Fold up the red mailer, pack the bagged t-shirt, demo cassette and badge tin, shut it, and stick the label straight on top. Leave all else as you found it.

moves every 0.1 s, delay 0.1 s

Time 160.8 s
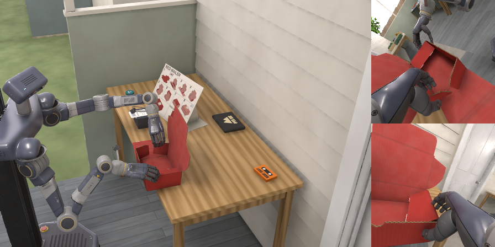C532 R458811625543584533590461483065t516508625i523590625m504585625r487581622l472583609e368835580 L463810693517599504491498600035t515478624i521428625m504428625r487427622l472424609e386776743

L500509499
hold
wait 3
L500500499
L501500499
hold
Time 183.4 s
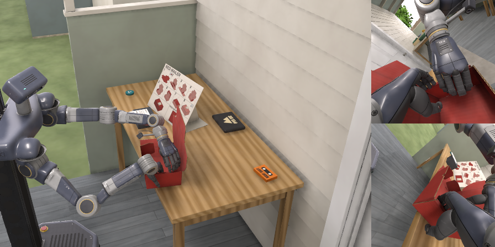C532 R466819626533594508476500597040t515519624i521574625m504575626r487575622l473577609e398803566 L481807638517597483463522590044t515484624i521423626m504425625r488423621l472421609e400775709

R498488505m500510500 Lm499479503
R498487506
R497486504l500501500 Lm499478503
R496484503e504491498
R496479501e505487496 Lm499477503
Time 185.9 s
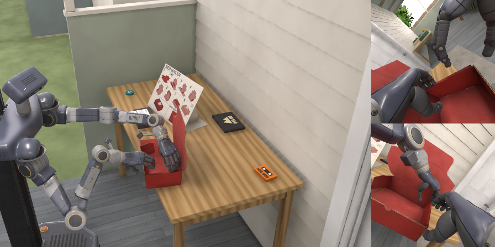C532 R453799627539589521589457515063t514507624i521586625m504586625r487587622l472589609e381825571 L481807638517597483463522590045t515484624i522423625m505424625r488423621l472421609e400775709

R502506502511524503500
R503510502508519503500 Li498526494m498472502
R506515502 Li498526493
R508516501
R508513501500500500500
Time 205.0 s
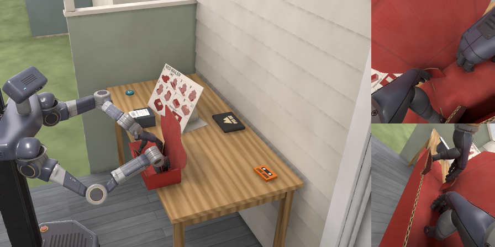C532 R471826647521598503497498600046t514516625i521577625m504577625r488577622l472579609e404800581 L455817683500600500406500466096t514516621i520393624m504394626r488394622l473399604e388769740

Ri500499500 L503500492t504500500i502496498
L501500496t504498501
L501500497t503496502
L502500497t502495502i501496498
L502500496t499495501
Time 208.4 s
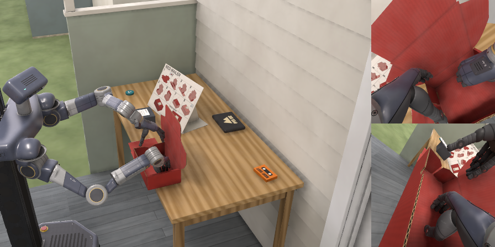C532 R471826647521598503497497600045t515517624i521577625m504577625r488577622l472579609e404800580 L458795675500600500406500466096t515512623i521395624m504393625r488393622l472396602e393759732

hold
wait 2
L500500501 B500499500
R498511501 L500500502 B500498500
R498511502 L499500503 B500496501
R498511503 L499501503 B500495501
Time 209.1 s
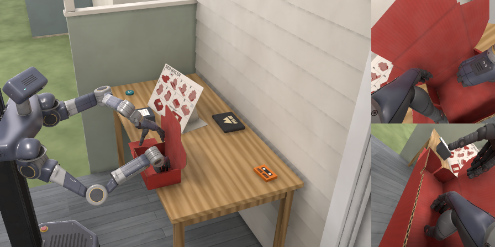C532 R471826647521598503497498600045t515517624i521577625m504577625r488577622l472579609e404800580 L458795675500600500406500466096t515512623i521395624m504393625r488393622l472396602e392759732

R498511504 L500501504 B500494501
R498511504 L500500505e497497505 B500493501
R498511505 L499500507 B500492501
R498511506 L499500507 B500491501
R498512507501501501500 L499500507500501500500 B500490502
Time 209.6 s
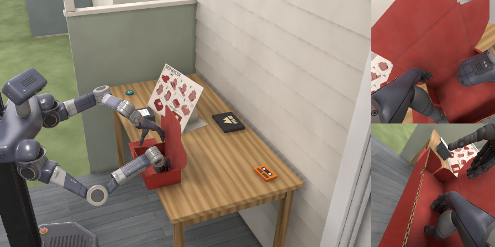C532 R471826647521598503496498600045t515517624i521577625m504577625r488577622l472579609e405800579 L458795675500600500406500466096t515512623i521395624m504393625r488393622l472396602e391758731

R497511508 L500500509 B500489502
R497511509t506500501 L500500510 B500488502
R497511509 L499500510 B500487502
R497511509 L498500510 B500487502
R497512510502501502500 L499500510 B500486502
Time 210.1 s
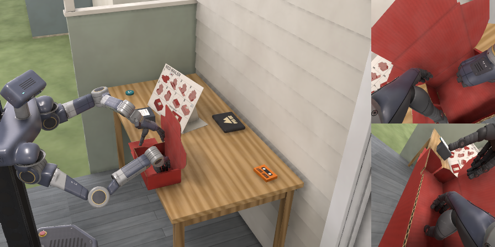C532 R471826647521598503496498600045t515517625i521577625m504577625r488577622l472579609e407800576 L458795675500600500406500466096t515512623i521395624m504393625r488393622l472396602e389759730

R497512511 L499500512500501500500 B500485502
R497512511501501501500 L499501512 B500485502
R497512511 L499501512 B500485502
R497512512t506498500 L499500513e492499510 B500484503
R497512512 L499500513500501500500 B500484503
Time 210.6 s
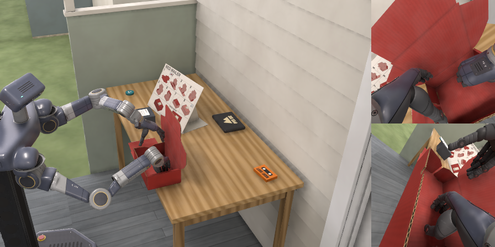C532 R471826647521598503497498600043t515518625i521577625m504577625r488577622l472579609e409799572 L458795675500600500406500466096t515512623i521395624m504393625r488393622l472396602e386760727

R497512512502501502500 L499500513 B500483503
R497511512t506498501 L499500514 B500483502
R497511512501501501500 L499500513 B500483502
R497511512 L498500512 B500484503
R497511511 L498500513500501500500 B500484503
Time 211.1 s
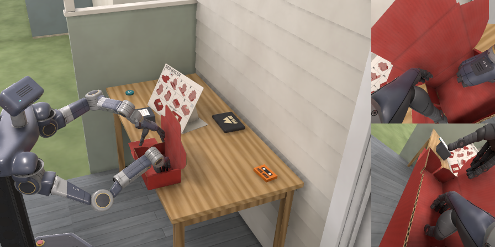C532 R471826647521598503497497600044t515518624i521577625m504577625r488577622l472579609e411798569 L458795675500600500406500466096t515512623i521395624m504393625r488393622l472396602e382761723

R497512511t506497501 L499500513 B500484502
R497512511501501501500 L499500512 B500484502
R497512511 L499500512e493498506 B500484503
R497512510e499501505 L499500512500501500500 B500485503
R497512509501501502500t506496500 L499500512 B500485502
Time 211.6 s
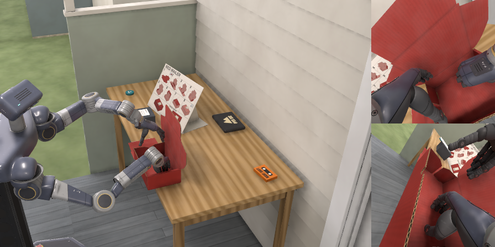C532 R471826647521598503497498600044t515518624i521577625m504577625r488577622l472579609e413797566 L458795674500600500406500466096t515512623i521395624m504393625r488393622l472396602e378761719

R498512509 L499500511 B500486502
R498511508 L499500510 B500487502
R498511508t507495501 L499500509 B500488502
R498511507501501501500 L499501509500501501500 B500488502
R498511506 L499500509 B500489502
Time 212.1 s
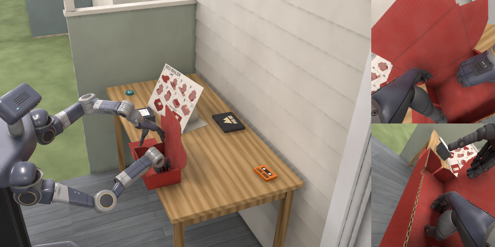C532 R471826647520598504496497600044t515518624i521576625m504577625r488577622l472579609e415794563 L458795674500600500406500466096t515512623i521395624m504393625r488393622l472396602e375762715

R498511505 L500500507 B500490501
R498511505 L500500506 B500491501
R498511503t507494501 L499499506 B500492501
R498511502 L499499505 B500493501
R498511502501501501500 L500500503 B500495501
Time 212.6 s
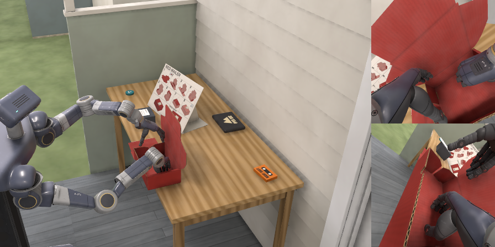C532 R471826646520598504496497600043t515519624i521577625m504577625r488577622l472579609e416793562 L458795674499600500406499466096t515512623i521395624m504393625r488393622l472396602e373763712

R498511501t507492501 L500500503 B500496501
R498511500t507492502 B500497500
L499500501 B500498500
hold
R499512497
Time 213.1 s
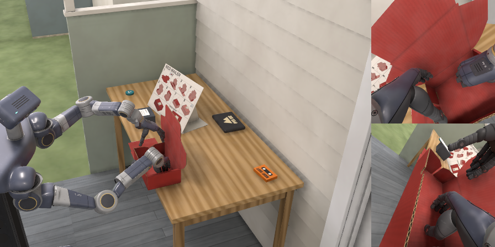C532 R471826647521598504497497600044t515518624i521577625m504577625r488577622l472579609e416793561 L458795674499600500406499466096t515512623i521395624m504393625r488393622l472396602e372763711

hold
Rt507492500
hold
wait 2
R501507499500500501500 L501499500
R503512498 L502499501
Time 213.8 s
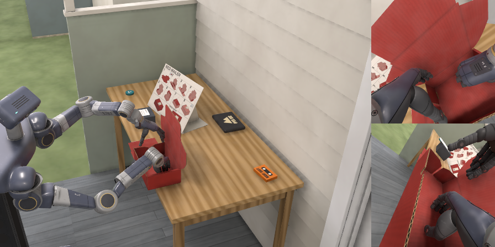C532 R471826647521598504497497600045t515517624i521577625m504577625r488577622l472579609e416793561 L458795674499600500406499466096t515512623i521395624m504393625r488393622l472396602e372763711

R502514498 L501500501500500499500
hold
Rt504496500
Rt504496501
Rt503497501 L501500499
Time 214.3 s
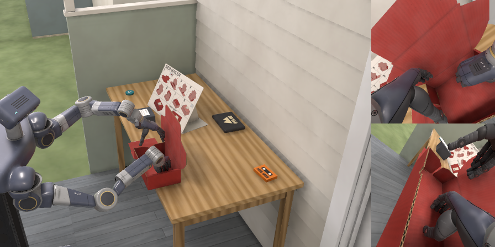C532 R472826648521598503497498600047t517514624i521577625m504577625r488577622l472579609e416792563 L459795675500600500406500466096t515512623i521395624m504393625r488393622l472396602e372764711

Rt503498501
Le502507499
Rt502498501 Le506519497
Rt502499501 Le508528494
Le510530491
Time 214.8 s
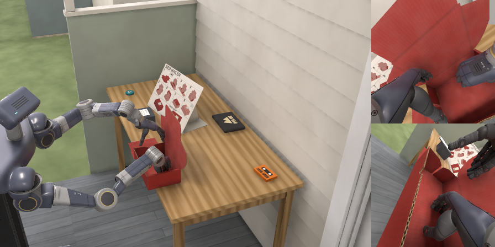C532 R472826647521598503497498600047t517515624i521577625m504577625r488577622l472579609e416792563 L459795675500600500406500466096t515512623i521395624m504393625r488393622l472396602e373767710

R501514496502500501500t502499501 Le510529489
Le507520492
Rt501500500
hold
hold
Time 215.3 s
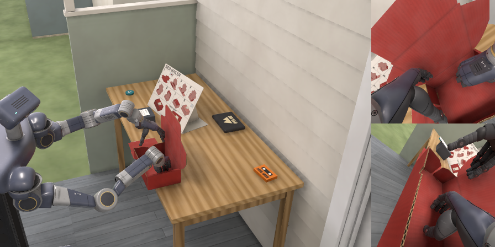C532 R472826647521598503497498600046t517516624i521577625m504577625r488577622l472579609e416792563 L459795675500600500406500466096t515512623i521395624m504393625r488393622l472396602e376779706

Rt500500501
Rt500501501 L500500499
L493491492495497495500
Rt499501501 L484480482488492487500
L475473482485489483500
Rt499501501 L469471489484489483500
R501514497 L463473499483489483500
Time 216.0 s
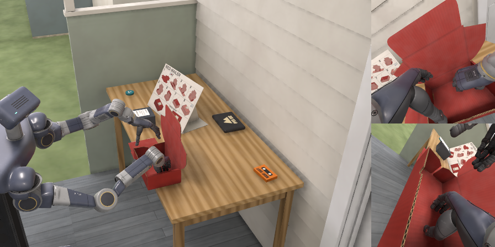C532 R471826647521598503497497600045t516516625i521577625m504577625r488577622l472579609e416792563 L453787669518597486411510456096t515512623i521395624m504393625r488393622l472396602e372784709

L458475507483489484500e468524510
Rt499501500 L454479516484489484500e460527509
L453484522485490485500
Rt499502500 L453493527486491485500
L455502531486491486500
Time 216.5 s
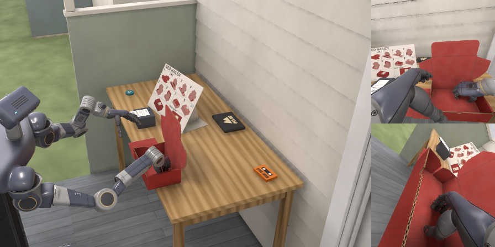C532 R471826647521598503497498600045t515516625i521577625m504577625r488577622l472579609e416792563 L430773673552578466427519434096t515512623i521395624m504393625r488393622l472396602e353799713

L460512531486491487500e442557468
Rt499502500 L466520528487491487500e446559450
L472525523488492487500
L481529517490493489500
L489532512491494491500
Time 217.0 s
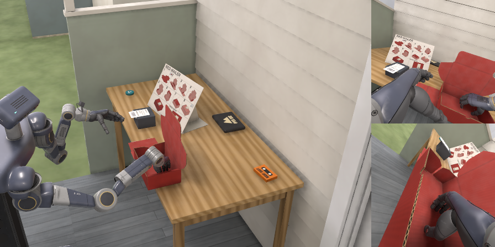C532 R471826647521598503497498600045t515516624i521577625m504577625r488577622l472579609e416792563 L410779689576551460445517418096t515512623i521395624m504393625r488393622l472396602e325830690

L492534509491494491500
L496536506491494491500
L499537504492495491500
Rt499502501 L502541501492495492500e514491421
L505548498491494491500
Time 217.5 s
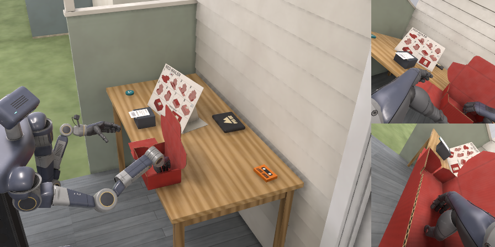C532 R471826647521598503497497600045t515517624i521577625m504577625r488577622l472579609e416792563 L406797694588529462457512410096t515512623i521395624m504393625r488393622l472396602e329842640

L509555494490493491500
L512556491491493491500
Rt499502500 L514555489491494491500e507478462
L515554488491494492500e509483474
L514546488493495493500e508488484
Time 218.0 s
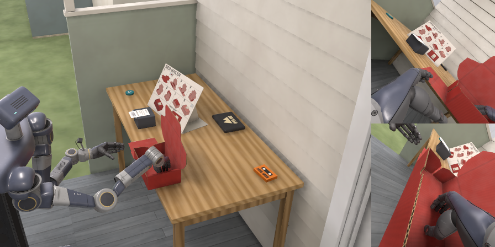C532 R471826647521598503497497600044t515517625i521577625m504577625r488577622l472579609e416792563 L411825691595506470470502405096t515512623i521395624m504393625r488393622l472396602e333830607

L508525493
L503507499499499500500
hold
L501500500500500500500
Rt499501500
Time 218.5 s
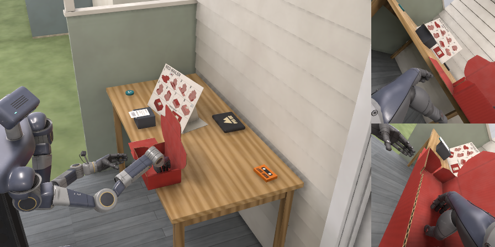C532 R471826647521598503497497600045t515517624i521577625m504577625r488577622l472579609e416792563 L415837688597498475474497403096t515512623i521395624m504393625r488393622l472396602e335827603

hold
L502500501
L509500501e492505506
L515499502e487509511
L517499502
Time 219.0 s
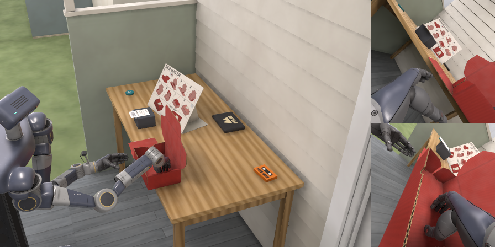C532 R471826647521598503497497600045t515517624i521577625m504577625r488577622l472579609e416792563 L416836688597498474474497403096t515512623i521395624m504393625r488393622l472396602e334828604

L518499502
R501513498 L518499503
L515495504502500501500
L508482506507500503500
L503470508512500505500
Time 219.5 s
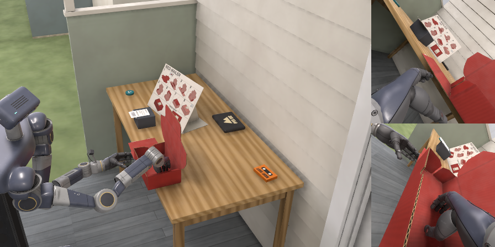C532 R471826647521598503497497600045t515517624i521577625m504577625r488577622l472579609e416792562 L425835689597499474474498403096t515512623i521395624m504393625r488393622l472396602e331832610

L502467507514500505500i500499500
L504466505515500505500e499506513
Rt500502501 L506466501516500506500e500506513
L507469498516500505500
L507478496517502503500t500501500
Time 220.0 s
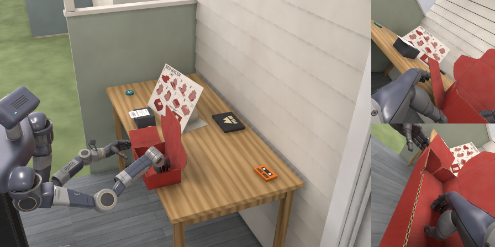C532 R471826647521598503497497600045t515517624i521577625m504577625r488577622l472579609e416792562 L427818692596515476473521406096t515512623i520394624m504393625r488393622l472396602e330836618

L506487497519503501500
L505493497519504500500i502500500
L505495497518504500500
R501514497 L505494497519504500500
L504494498519505500500i501500500
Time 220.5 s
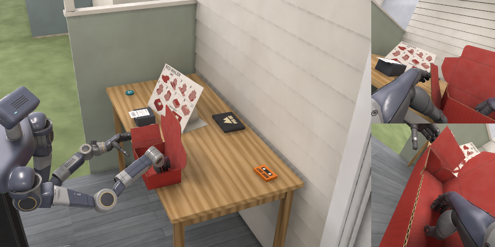C532 R471826647521598503497497600045t515517625i521577625m504577625r488577622l472579609e416792562 L430811690594525478467550420096t515512623i521394624m504393625r488393622l472396602e327839627

L505495497518506500500
L505495497518506500500
R502514498t501501500 L505496496517508500500
L505497496517510501500
L505496496517510501500i501501500
